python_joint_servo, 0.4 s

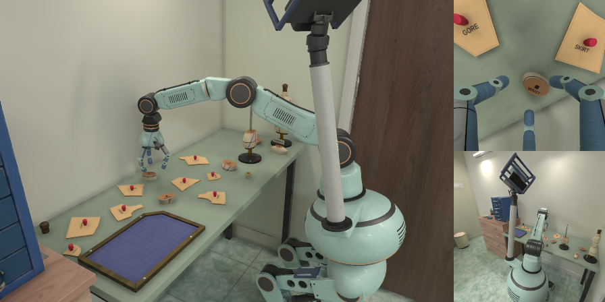R joints -23 44 50 -5 71 -6, 607 258 58, 4 3 -100, 87 50 5, 69, tips 0 -43 146, 37 21 147, -37 21 147. Torso joints 89. Base. Camera -317 1100 631, 52 -76 -39, -83 -56 0
arm.servo_j([-0.406, 0.772, 0.872, -0.084, 1.243, -0.099])
arm.gripper.move(0.069)
arm.move_thumb(0.000, -0.043, 0.146)
arm.move_index(0.037, 0.021, 0.147)
arm.move_middle(-0.037, 0.021, 0.147)
torso.move(0.089)
base.move(0.000, 0.000, 0.000)

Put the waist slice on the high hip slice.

arm.servo_j([-0.405, 0.771, 0.881, -0.084, 1.233, -0.100])
arm.gripper.move(0.062)
arm.move_thumb(0.000, -0.037, 0.146)
arm.move_index(0.032, 0.018, 0.147)
arm.move_middle(-0.032, 0.018, 0.147)
